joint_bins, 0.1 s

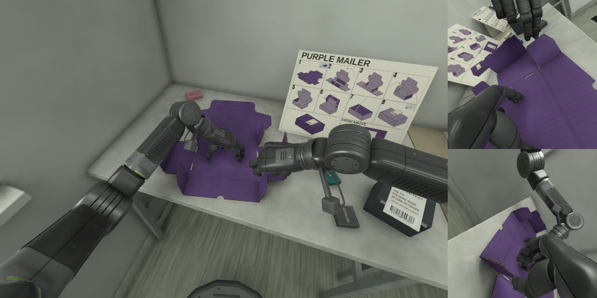R joints 73 55 -76 125 70 -50 -21, 424 -99 102, 39 1 -92, 8 100 5, 26, tips 15 26 124, 23 67 126, 6 67 125, -10 41 66, -21 39 60. L joints 53 13 -39 73 68 -82 -50, 535 26 16, 1 -3 -100, -9 100 -3, 96, tips 15 9 123, 24 -102 125, 7 -102 125, -10 -40 66, -21 -39 59. Torso joints 257. Base. Head 3 44. Camera 108 3 544, 67 4 -74, 5 -100 0

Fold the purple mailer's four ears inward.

125 127 127 127 125 130 127 70 128 128 128 128 128 128 128 128 128 128 128 128 128 128 128 128 128 128 128 128 128 128 216 128 128 128 128 128 128 128 128 128 128 128 128 128 128 128 128 128 128 128 128 128
